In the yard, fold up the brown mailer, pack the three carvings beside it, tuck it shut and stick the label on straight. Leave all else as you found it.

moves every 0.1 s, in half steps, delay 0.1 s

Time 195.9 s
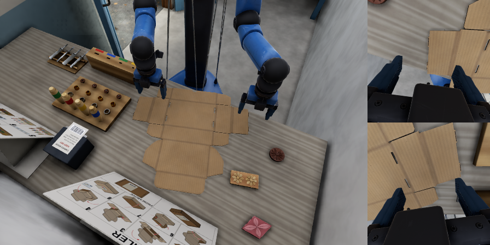C559 R465673386500600500404500528094e458626465 L566673361500600500404500528094e561628439

hold
B502502502
B508508508
B516515515
B522521521
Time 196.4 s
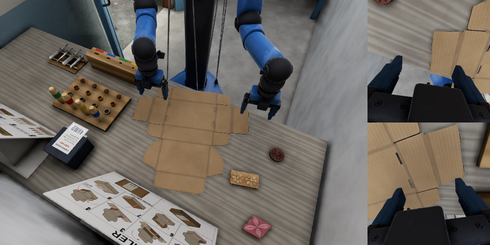C559 R468672384501600499404501527094e460626463 L570672360500600500404501526094e562628438

B526525525
B527527526
B525525524
B520520520
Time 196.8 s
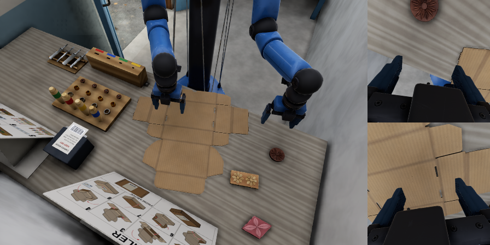C559 R487673365500600500402500519094e471626446 L589674349500600500402500519094e575628429

B514513514
B507506507
hold
hold
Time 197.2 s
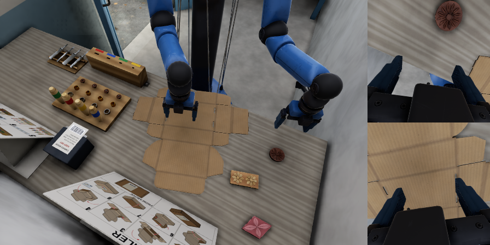C559 R495673358500600500401500516094e478626436 L599673346500600500401500516094e583628423

hold
hold
hold
R504504497499488497476 L473504518500512500460
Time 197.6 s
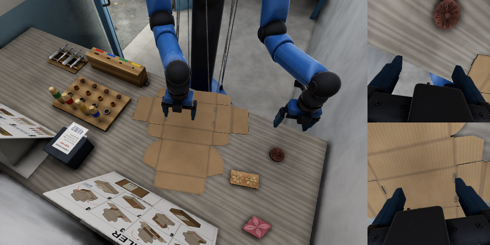C559 R494673359500600500401500516094e478626436 L598673346500600500401500516094e582628424

R501508498498474495500 L443506541500526500460
R500510500499464493500 L422508556500536500460
R501512498497458492500 L412510562500542500500
R504512495495456491500 L409512565500544500460
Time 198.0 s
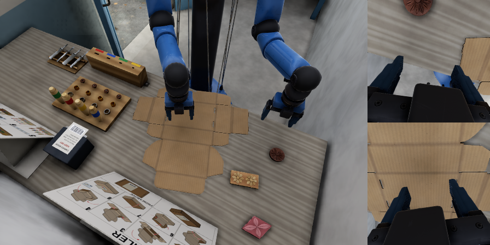C559 R495675358505600499400505494070e477626436 L585675355500600500407500536083e578631432

R504514495495458493500 L410512563502544501460
R504512495495458493500 L412512564502542501460
R504512495495456493500 L411512566501542503460
R504512495495458493500 L409512565501544503467
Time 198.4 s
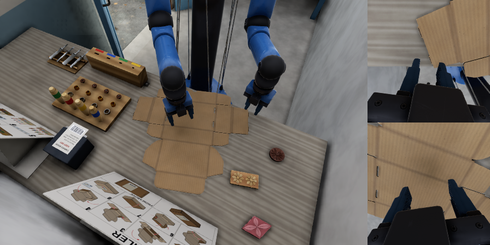C559 R496678357511599498408509462070e476626437 L565677370501600500424500565026e574635446

R504512497493458492500 L407512564500544500500
R504512497493458492500 L407512564500542500500
R503514495492458494500 L410514563501542503500
R504514495490458493500 L410512563501544503500
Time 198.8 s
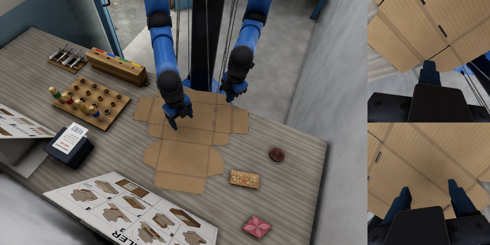C559 R497681356517598498426511434070e475626437 L544680384501600500449501586000e574636456

R504512495488458492500 L410512563502544501500
R504512497490458493500 L408512562502542501500
R504514497490458493500 L407514564501542503500
R504512497488458492500 L407514564501544503500
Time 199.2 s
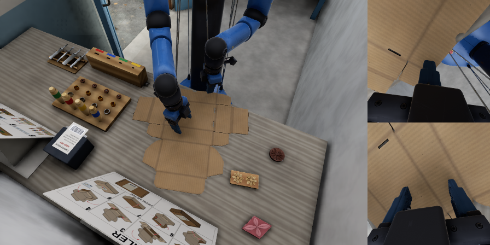C559 R498684355523597497452508413070e474626437 L524683399501600500480500598000e575636459

R502512496486460493500 L411514561502542501500
R503512499487464494500 L425520550502538501500
R502510501491472496500 L444526538501530503500
R502504501495484497500 L470518521501516503500
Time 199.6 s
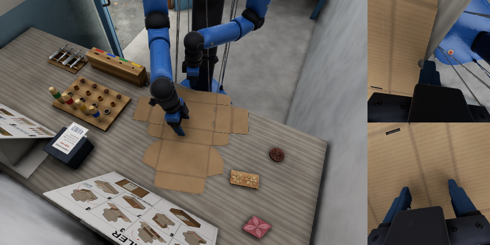C559 R498687355530595495480501402070e473626437 L507687411501600500511500599000e572636457

hold
R500500500 L498500499
L499500497500500500500
hold
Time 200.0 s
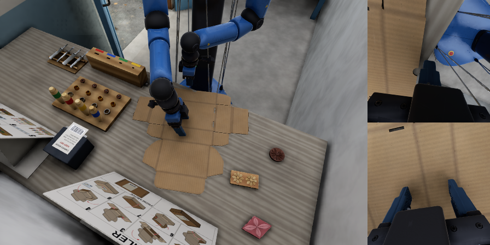C559 R499687355530595495484500401070e473627437 L505689413500600500515500599000e571636457

R499502502
R498514504 L498506499
R497526505 L496512498
R498530504 L496514498
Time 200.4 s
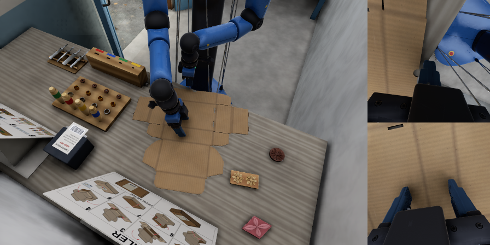C559 R498689355530595495484500401070e473627438 L504690412500600500515500599000e570636457

R499528502 L498516499
R499522502 L499516497
L500514496
L500506491
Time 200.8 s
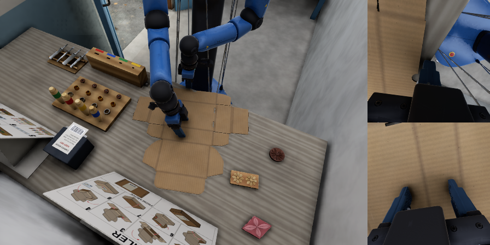C559 R498691356531595495484500401070e473626437 L504693412500600500515500599000e570635456

R500522504 L497502488
L496500485
L497500483
L498498486
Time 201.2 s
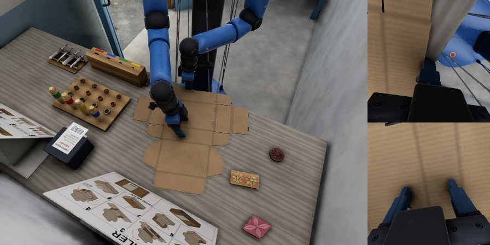C559 R498691356531595495484500401070e473626437 L504693410500600500515500599000e569635456

L498494486
L496488485
L497484483497500501500
L497480483
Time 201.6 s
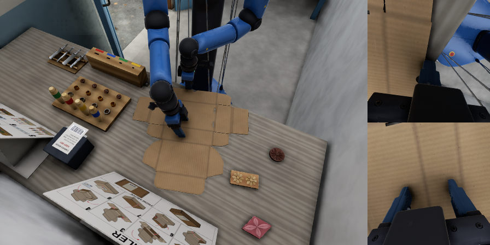C559 R498691355531595495484499401070e473626437 L504692410501600502516498599000e568635455

L496476480
L495472478
L494470475
L494470471
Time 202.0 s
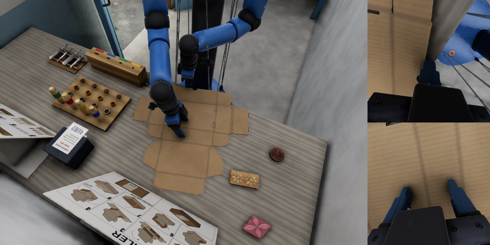C559 R498691355531595495484499401069e473626437 L504687408501600502516498599000e567635454

L492470465
L492470461
L492476456495500502500
L490490446486500511500
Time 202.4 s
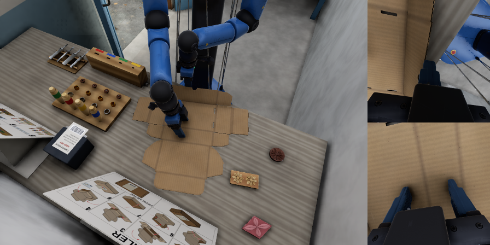C559 R498691355530595495484499401069e473626437 L503680403501600501516499599000e564635452

L488506437477500520500
L489520435476500522500
L490522438474502521500
L493528446473504518500
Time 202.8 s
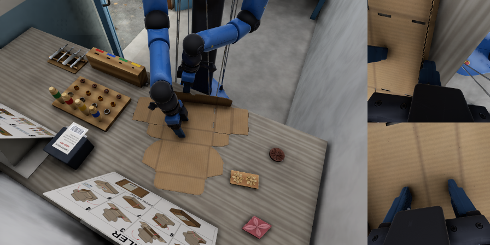C559 R498691355531595495484500401069e473626437 L500681391487598487515515598000e566635452

L494534453473502516500
L495538464472502511500
L497536474475500506500
L498528481484500501500
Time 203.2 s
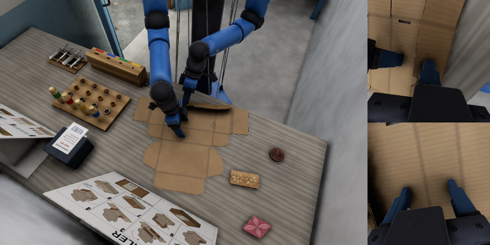C559 R498691355530595494484499401069e473626437 L499686384477592468515536592000e571635456

L498522486
R499522502 L502500501510500498500
R500520500 L504474520521500497500
R498518499 L509462551526500497500
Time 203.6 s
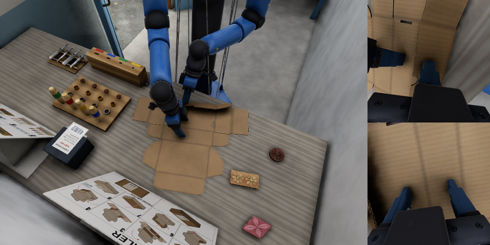C559 R498691356531595495484500401068e473626437 L500685385478592467515536592000e572636457

R499518497 L511456574526500497500
L510452571527500495500
L512448548527498495500
L525458499523482498500
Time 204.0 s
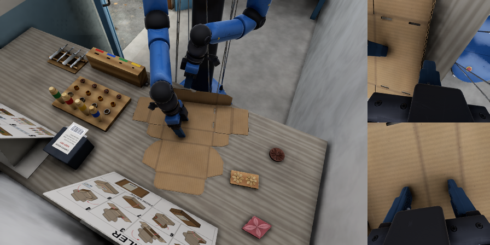C559 R498691356530595495484500401069e473626437 L502674399480597485515518597000e573636458

L543474452516464499500
L558484421514450498500
L569492407515440496500
L573498399513436495500
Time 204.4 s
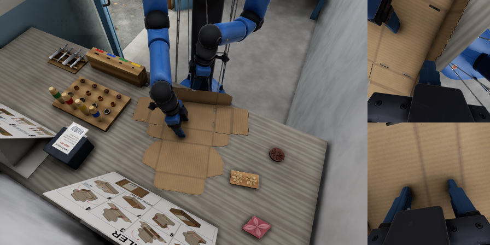C559 R498691356531595495484500401069e473626437 L512668388484598492485505599000e569635453

L573500399513436495500
L574502400512436494500
L574504400510436494500
L572510401508436493500
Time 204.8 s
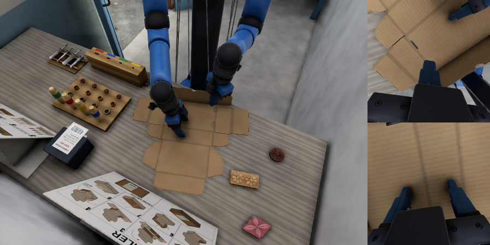C559 R498691355530595495484500401069e473626437 L529668367490599496440497580000e566633441

L571522403508436493500
L564550413507434495500
L552574428505436494500
L538584449504444491500
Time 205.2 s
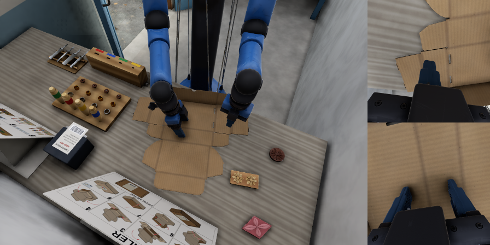C559 R498691355530595495484500401069e473626437 L544676348496600499409496542000e566629426

L522576468503454493500
L510546485500474496500
L502516492
hold
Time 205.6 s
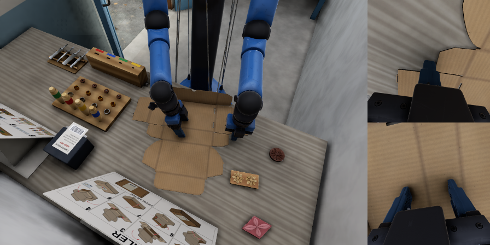C559 R498691355530595495484500401069e473626437 L548688343500600500401500516000e566626420

L499502497500500500500
L499506497
L497516492
L494526488
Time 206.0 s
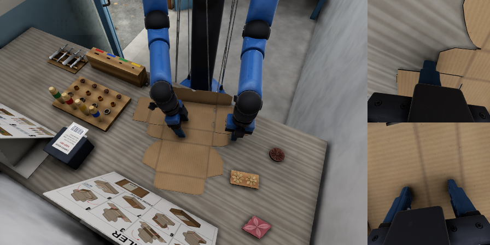C559 R498691355530595495484500401069e473626437 L548689343500600500401500516000e566626420

L495524491
L495516496
L495508497
L492504498
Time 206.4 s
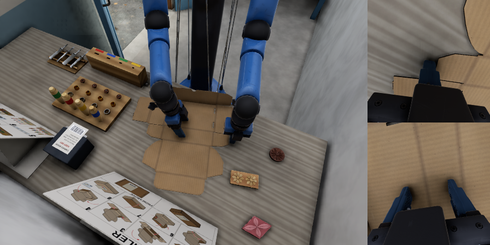C559 R498691355530595495484500401069e473626437 L547693342500600500401500516000e565625418

L487502498
L486502498
L487500498
L487496498
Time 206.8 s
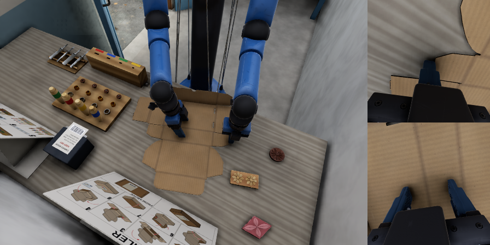C559 R498691355530595495484500401069e473626437 L546693342501600500401501516000e565625418

R501518498 L487492498
L487490498
L487486500
L485482499
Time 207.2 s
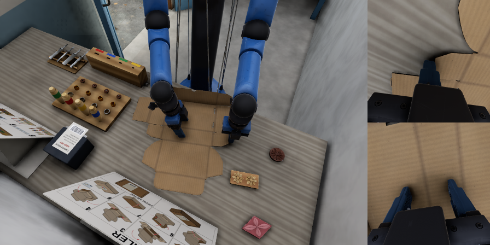C559 R498691355530595495484500401069e473626437 L545690342501600500401501516000e565625418

L482478500
L478476500
L472478502
L471478501
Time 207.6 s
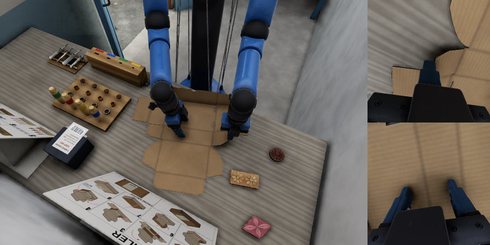C559 R498691355530595495484500401069e473626437 L543685342501600500401501516000e564625419

L468480502
L462482504502500505500
L454492504502500514500
L446504507504500524500
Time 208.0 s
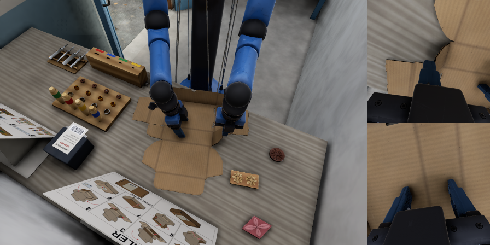C559 R498691355530595495484500401069e473626437 L537679343498600500401498516000e562625418

L439520506506502529500
L438534508506502529500
L444548506507500528500
L453540502506500529500
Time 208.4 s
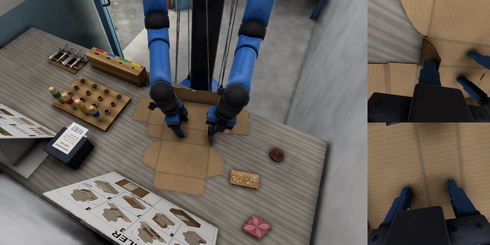C559 R498691355530595495484500401069e473626437 L524682346478597504404478516000e562625419

L466540501504500529500
L477540502503500526500
L487526498503500517500
L500504496500500504500
